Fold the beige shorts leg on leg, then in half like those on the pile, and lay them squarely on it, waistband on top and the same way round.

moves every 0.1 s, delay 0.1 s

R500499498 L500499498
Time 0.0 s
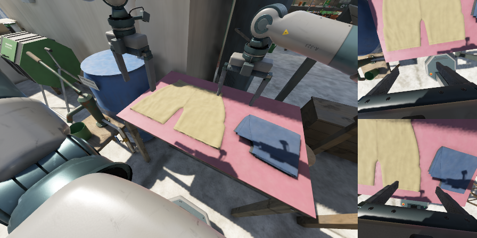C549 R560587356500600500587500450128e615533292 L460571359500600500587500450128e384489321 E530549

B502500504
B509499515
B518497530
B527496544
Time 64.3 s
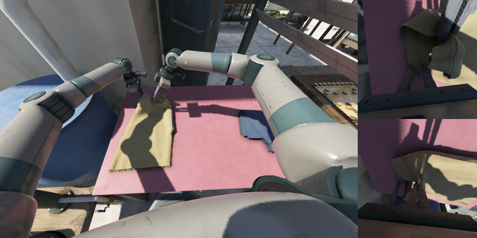C553 R463624382453588495511500401005e574562355 L444644397520598503511501401029e393575318 E488552

L500501493
L500501495499500500497
L500501496
L500501497499500500497
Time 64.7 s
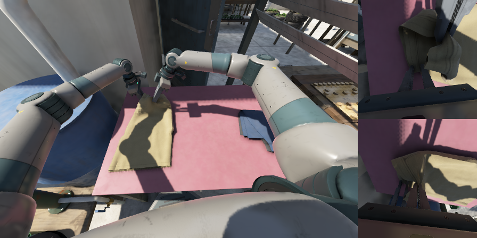C553 R463624382453588495511500401005e574562355 L444644396520598503511501401024e391575317 E488552

L500501498500500500500
L500501498500500500497
L500501498500500500490
L500501497500500500491
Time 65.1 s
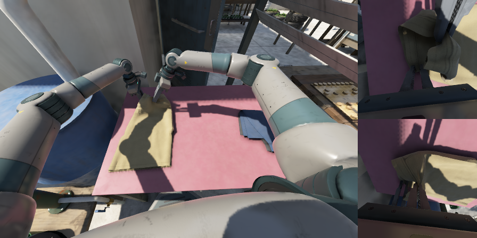C553 R463624382453588495511500401005e574562355 L444644395521598503511500401019e391575317 E488552

L500502497500500500494
L500502496500500500494e501499501
L500502496
L500502496
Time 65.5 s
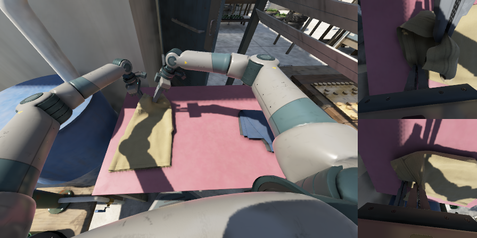C553 R463624382453588495511500401005e574562355 L444644395521598503511501401005e391575317 E488552

L500502495
L500502495499500500490
L500502495
hold
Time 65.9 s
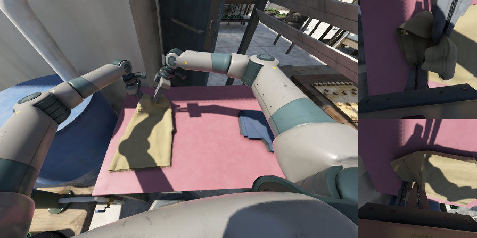C553 R463625382453588495511500401005e574562355 L444644394521598503511501401005e390574317 E488552

hold
hold
R500498499 L500497496
R500497498 L500492494
R501495497 L500483491
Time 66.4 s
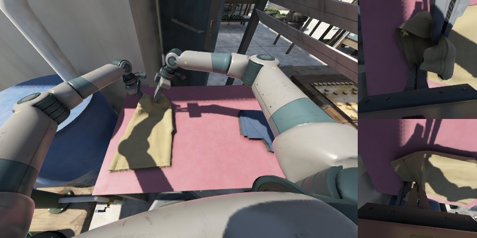C553 R463624382453588495511500401005e574562355 L444644393521598502511500401005e390574316 E488552

R501494496 L501475489
R501492494 L502470486
R501491492 L502468484500500499500
R502489490 L502467482
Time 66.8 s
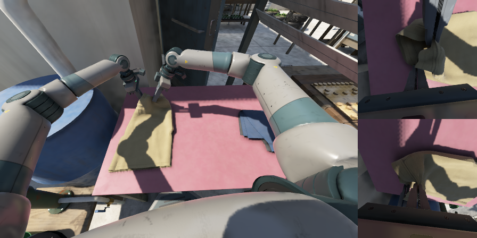C553 R463623381453588495511500401005e575561355 L445636390521598503512500401005e386571315 E488552

R502488489 L502467481500500499500
R502487488501500500500 L503469479501501499500
R501485487503500500500 L502470478503501499500e483486491
R501483484504500500500 L503470476504500499500
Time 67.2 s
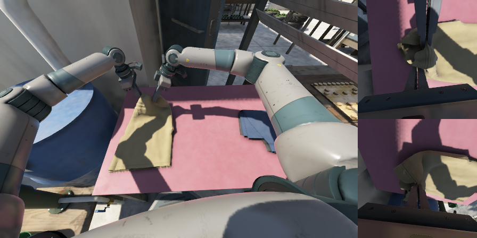C553 R464619377453588496511501401005e577559355 L445626383522598504511501401005e381567313 E488552

R502482482504500500500 L503470475504500499500
R503481479504500501500 L503472473503500500500
R503481478504500501500 L503473472503501500500
R503481476504500501500 L503475471504500500500
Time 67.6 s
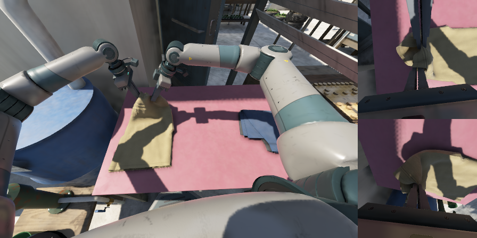C553 R464613371453588500511506401005e579555355 L446615375522597509512506401005e374562308 E488552

R502482475504499500500 L504477470504500499500
R503483474504499500500e504487499 L503479469505500499500
R503485473505500501500e505487498 L504480469505501500500
R504487472506500501500 L504482468505501500500e487492488
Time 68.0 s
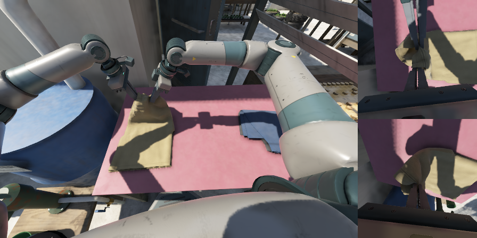C553 R465607363452588504511511401005e582551354 L447608365523596515512512401005e368560303 E488552

R504488471506500501500 L504483467505501500500
R504487470506500501500 L504483467506500500500
R504488468506500500500 L504485466506500500500
R503489468506500500500 L504488467506500500500
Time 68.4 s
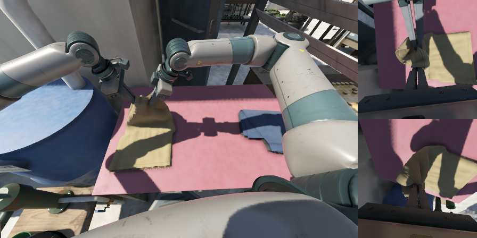C553 R466603353451587511511519402005e584546354 L449602354522595521511519403005e363556299 E488552

R503490471505500500500 L504489469505501500500
R503493476504500501500 L503492474504501500500
R503495481503500501500 L502494481
R502497488 L502497488501500500500
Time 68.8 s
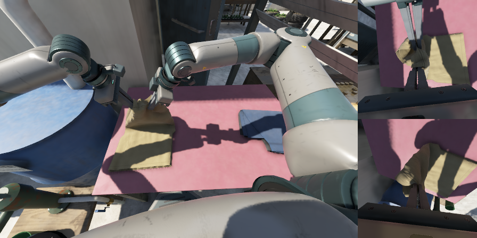C552 R467600344451585517511525404005e583543354 L450599345523594527511525404005e359555295 E488552

hold
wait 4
L501498499
L502498499
hold
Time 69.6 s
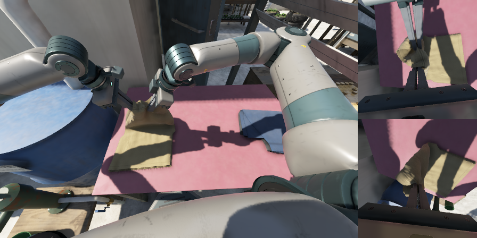C552 R468599342451585517511526404005e582542354 L450598343523593527511526404005e358554294 E488552

hold
hold
hold
hold
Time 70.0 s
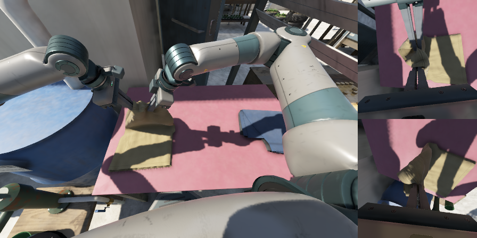C552 R468599342451585517511526404005e582542354 L450598343522593527511526404005e358554294 E488552

hold
hold
hold
hold
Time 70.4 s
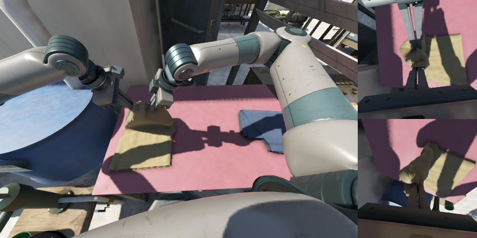C552 R468599342451585517511526404005e582542354 L450598343523593528511526404005e358554294 E488552

hold
hold
hold
hold
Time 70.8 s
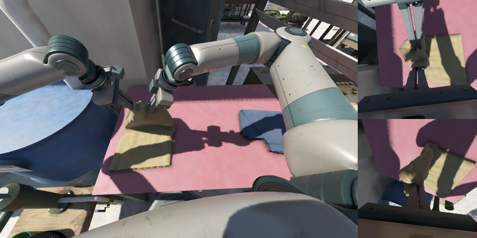C552 R468599342451585517511526404005e582542354 L450598343523593527511526404005e358554294 E488552

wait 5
R501499500 L501499500
L501499501 B499501500
R501499502 L501499502 B498501499
R500499502 L500499502 B497501499
